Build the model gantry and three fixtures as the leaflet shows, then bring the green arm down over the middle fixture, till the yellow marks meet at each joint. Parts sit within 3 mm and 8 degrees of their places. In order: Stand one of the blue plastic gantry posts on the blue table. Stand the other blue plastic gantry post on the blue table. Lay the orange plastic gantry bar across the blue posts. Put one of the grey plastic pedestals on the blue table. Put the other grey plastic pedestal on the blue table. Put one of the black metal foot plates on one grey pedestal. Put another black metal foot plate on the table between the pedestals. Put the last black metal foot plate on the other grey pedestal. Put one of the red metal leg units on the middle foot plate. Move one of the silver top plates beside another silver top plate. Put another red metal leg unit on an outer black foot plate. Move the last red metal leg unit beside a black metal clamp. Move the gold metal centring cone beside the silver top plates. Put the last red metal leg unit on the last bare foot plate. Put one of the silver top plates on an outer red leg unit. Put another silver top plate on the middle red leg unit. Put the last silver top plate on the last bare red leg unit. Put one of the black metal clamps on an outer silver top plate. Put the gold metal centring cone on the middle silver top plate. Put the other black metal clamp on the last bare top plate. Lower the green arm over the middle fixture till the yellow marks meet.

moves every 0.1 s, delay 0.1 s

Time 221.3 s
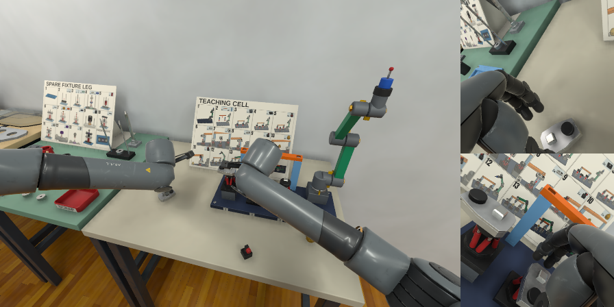C533 R521612377500600505521495598071t517503623i528590625m506591624r487540566e574584283 L440624386500600500565500424051t516487624i527419625m506419625r487460567e400542302 E517533

L500519499500501500500e502507503
L500513500
L500507500
hold
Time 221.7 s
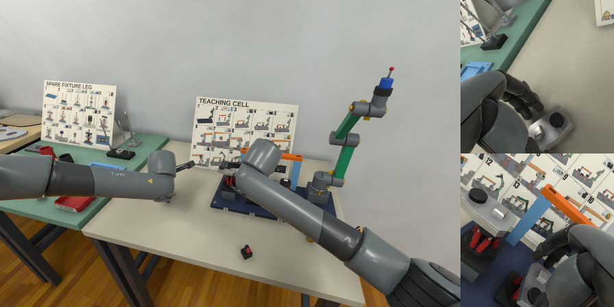C533 R521612377500600505521495598071t517503623i528590625m506590624r487540566e574584283 L440631386500600500563500423052t516488624i527419625m506419625r487460567e402545304 E517533

Li500499499
hold
Lt500496500i500503500m500503500
Lt501495500i500505500m500505500
hold
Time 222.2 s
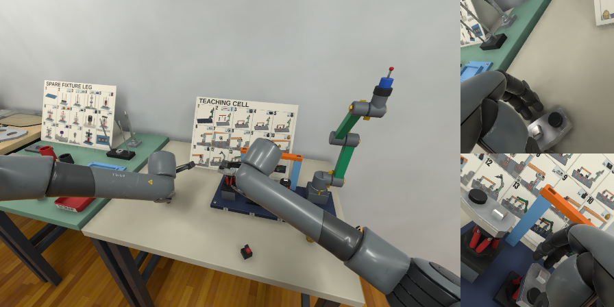C533 R521612377500600505521495598071t517503623i528590625m506590624r487540566e574584283 L440632387500600500563500423050t516487624i527420625m506420624r487460567e402545304 E517533

Lt500495500i500505500m500505500
Li500505500m500505500
Lt500495500m500505500
Lt500495500i500505500m500505500
